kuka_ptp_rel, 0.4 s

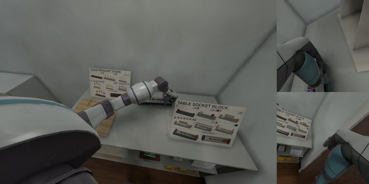R joints -56 51 130 138 117 -101 15, 151 -500 588, 0 0 -100, 100 0 0, 119, tips 21 -14 152, 30 130 154, 6 130 154. L joints 46 30 -37 92 51 -69 -14, 722 117 74, -1 3 -100, -69 73 3, 17, tips 22 -32 153, 23 -84 155, 8 -54 93. Torso joints 547. Base. Head 34 44. Camera 125 44 730, 59 40 -70, 56 -83 0

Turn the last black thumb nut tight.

R: PTP_REL {A1 0.12, A2 -0.21, A3 -0.56, A4 -0.29, A5 -0.29, A6 0.09, A7 -0.51}
L: PTP_REL {A1 2.45, A2 -0.41, A3 0.45, A4 -5.46, A5 2.35, A6 0.69, A7 -4.11}
L: GRIP(16.2)
L: SET_index({index_x -0.6, index_y -2.7, index_z 1.0})
